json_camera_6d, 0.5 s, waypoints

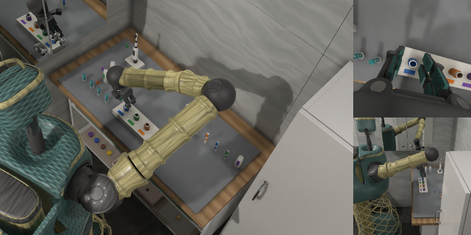R -228 -83 1945, 7 37 93, 70 65 -31, 44. Base. Camera 1688, 13 -55 -82
{"arm": {"position": [-0.228, -0.083, 1.945], "rotation": [0.713, -0.667, 0.216, 0.698, 0.645, -0.311], "gripper": 0.044}, "base": [0.000, 0.000, 0.000]}

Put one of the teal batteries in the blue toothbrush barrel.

{"arm": {"position": [-0.325, -0.155, 1.951], "rotation": [0.703, -0.587, 0.403, 0.707, 0.636, -0.307], "gripper": 0.044}, "base": [0.000, 0.000, 0.000]}
